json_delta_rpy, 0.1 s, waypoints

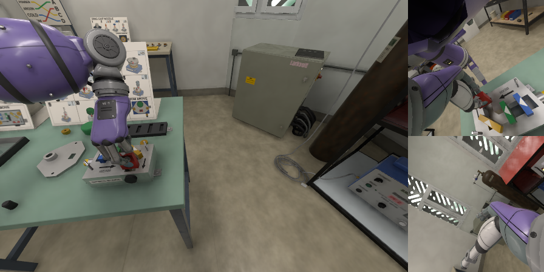R 454 -298 496, 96 27 5, 28 -95 -11, 96, tips 15 -12 123, 21 106 124, 4 106 125, -13 107 122. L 433 160 100, -1 -1 -100, 100 3 -1, 7, tips 15 -34 124, 24 -56 125, 6 -57 125, -10 -42 56. Base. Head -7 43. Camera 194 -10 368, 72 -9 -69, -12 -99 0

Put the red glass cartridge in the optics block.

{"right": {"position": {"x": 0.0, "y": 0.1, "z": 0.1}}, "left": {"position": {"x": 0.0, "y": 0.0, "z": -5.2}, "grip": 0.00, "thumb": {"thumb_x": 2.1, "thumb_y": -14.1, "thumb_z": -5.1}, "index": {"index_x": -1.5, "index_y": 7.5, "index_z": -2.7}, "middle": {"middle_x": -1.0, "middle_y": 6.3, "middle_z": -3.1}, "ring": {"ring_x": 0.0, "ring_y": 0.0, "ring_z": -0.1}}, "base": {"forward": 0.0, "left": -0.2, "turn_left": 0.0}}
